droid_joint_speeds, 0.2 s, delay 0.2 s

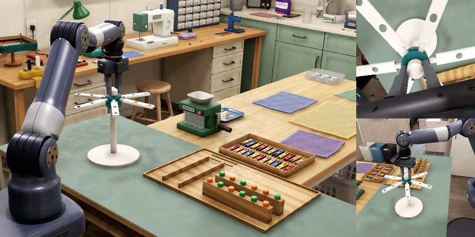R joints -26 47 45 0 89 -62, 581 255 267, 0 0 -100, 100 -4 0, 30. Torso joints 581. Base. Camera -689 -1161 869, 71 61 -35, 66 -75 4

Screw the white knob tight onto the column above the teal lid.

[0.00, 0.00, 0.01, 0.00, 0.00, 2.19, 1.00, 0.000, 0.000, 0.000, 0.00]
